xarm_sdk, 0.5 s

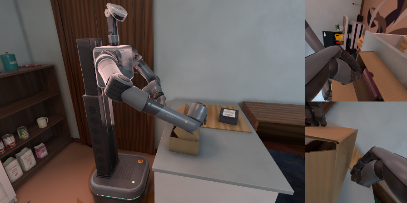R 589 -219 145, 24 30 -92, 4 95 32, 0, tips 16 41 123, 24 52 125, 6 51 124, -13 51 121. L 421 -170 145, 68 -7 -73, 12 99 1, 0, tips 17 -43 123, 24 -55 124, 6 -51 125, -13 -51 121. Base. Camera 476 -1034 597, -16 91 -37, 99 17 -1
right.set_servo_cartesian([589.0, -218.8, 145.0, 160.8, 12.5, 173.3])
right.set_gripper_position(0)
right.move_thumb(16.5, 41.1, 123.3)
right.move_index(24.0, 52.4, 124.6)
right.move_middle(5.6, 50.5, 124.3)
right.move_ring(-13.0, 51.3, 120.7)
left.set_servo_cartesian([421.2, -169.7, 144.6, 179.1, 42.9, 172.8])
left.set_gripper_position(0)
left.move_thumb(16.5, -43.0, 123.2)
left.move_index(24.2, -54.8, 124.5)
left.move_middle(5.6, -51.2, 124.9)
left.move_ring(-12.9, -50.5, 120.6)
base.move(0.0, 0.0, 0.0)

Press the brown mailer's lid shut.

right.set_servo_cartesian([540.2, -225.0, 194.7, 160.6, 12.2, 173.4])
right.move_thumb(16.8, 43.4, 122.7)
right.move_index(23.9, 50.6, 124.3)
right.move_middle(5.6, 50.1, 123.6)
right.move_ring(-13.4, 51.7, 120.4)
left.set_servo_cartesian([421.3, -169.8, 143.6, 179.1, 42.7, 172.8])
left.move_thumb(16.7, -46.3, 121.7)
left.move_index(24.1, -53.2, 123.9)
left.move_middle(5.6, -49.6, 124.0)
left.move_ring(-13.4, -52.1, 121.2)
